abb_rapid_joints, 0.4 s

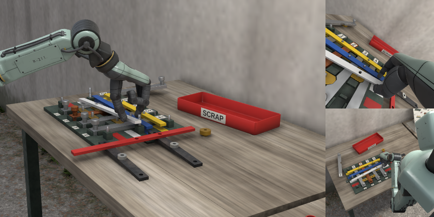R joints 35 3 107 17 -74 -26, 536 -221 51, 4 -1 -100, 99 -14 4, 12, tips 19 34 149, 21 77 150, 8 53 81, -13 48 74. Torso joints 745. Base. Camera -262 -1365 501, 59 75 -30, 78 -62 1
MoveAbsJ [34.6,2.8,107.4,17.1,-74.5,-26.0], vmax, fine, tool0;
g_MoveTo 11.9;
Set_thumb [19.3,34.1,148.5];
Set_index [21.1,77.3,150.1];
Set_middle [8.5,52.8,81.3];
Set_ring [-13.3,48.2,73.7];
Set_torso [744.8];
Set_base [0.0,0.0,0.0];

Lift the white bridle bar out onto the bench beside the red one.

MoveAbsJ [30.8,1.6,111.9,14.9,-76.9,-22.0], vmax, fine, tool0;
g_MoveTo 12.9;
Set_thumb [19.6,34.5,148.5];
Set_index [20.5,79.0,150.1];
Set_middle [7.5,52.8,85.4];
Set_ring [-13.3,48.1,79.4];
Set_base [-0.1,0.0,0.0];
